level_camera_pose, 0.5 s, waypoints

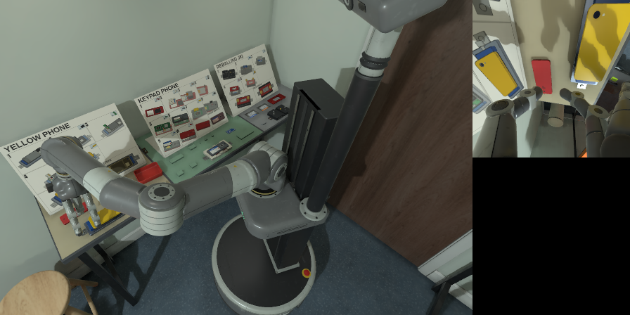R -596 778 513, -29 96 -4, 64 16 -75, 32, tips 0 -29 176, 30 125 157, 0 27 178, -30 124 157. Base. Camera 859, 0 72 70, 100 0 0
R351695378471596496564516425032t500500500i500500500m500500500r500500500 B500500500

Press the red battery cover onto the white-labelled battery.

R341700382501600498573498432033
